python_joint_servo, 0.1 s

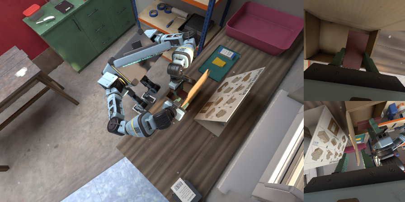R joints 145 42 -72 76 135 -78 140, 594 -138 1071, 7 84 -55, -100 8 1, 40. L joints 154 10 -85 91 103 -94 78, 507 -25 936, 21 -5 -98, -8 -100 3, 55. Torso joints 205. Base. Camera 722 -456 1841, -33 27 -91, 80 58 -12
right.servo_j([2.536, 0.726, -1.257, 1.332, 2.358, -1.358, 2.451])
right.gripper.move(0.040)
left.servo_j([2.685, 0.179, -1.488, 1.585, 1.801, -1.641, 1.357])
left.gripper.move(0.055)
torso.move(0.205)
base.move(0.000, 0.000, 0.000)

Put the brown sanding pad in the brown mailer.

right.servo_j([2.536, 0.725, -1.257, 1.330, 2.358, -1.358, 2.450])
left.servo_j([2.638, 0.196, -1.513, 1.631, 1.756, -1.605, 1.380])
left.gripper.move(0.053)
